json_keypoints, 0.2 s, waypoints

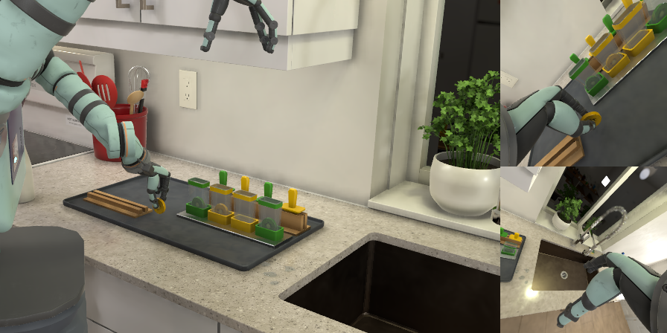R 405 14 463, 0 0 -100, 100 0 0, 81, tips 13 -10 103, 18 89 104, 3 90 105. L 327 434 55, 4 3 -100, -75 -66 -5, 0, tips 13 -28 105, 14 -46 106, 5 -37 61. Base. Camera 174 -921 563, 25 92 -29, 97 -26 2
{"right": {"points": [405.0, 14.2, 582.7, 354.6, 14.4, 462.8, 455.2, 14.4, 462.7], "thumb": [12.6, -10.3, 103.3], "index": [17.8, 89.0, 104.3], "middle": [3.4, 89.6, 105.3]}, "left": {"points": [322.7, 430.5, 174.4, 319.7, 427.6, 54.1, 334.8, 441.0, 55.1], "thumb": [12.7, -28.4, 104.6], "index": [13.5, -45.7, 105.9], "middle": [5.4, -36.7, 60.7]}, "base": [0.0, 0.0, 0.000]}

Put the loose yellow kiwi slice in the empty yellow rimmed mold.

{"right": {"points": [404.9, 13.8, 582.8, 354.4, 14.1, 462.9, 455.0, 14.1, 462.8]}, "left": {"points": [342.1, 421.7, 204.7, 339.0, 418.8, 84.4, 354.1, 431.9, 85.3], "thumb": [12.8, -29.3, 104.3], "index": [13.5, -44.4, 105.6], "middle": [5.4, -36.7, 60.6]}, "base": [-0.1, 0.1, 0.000]}
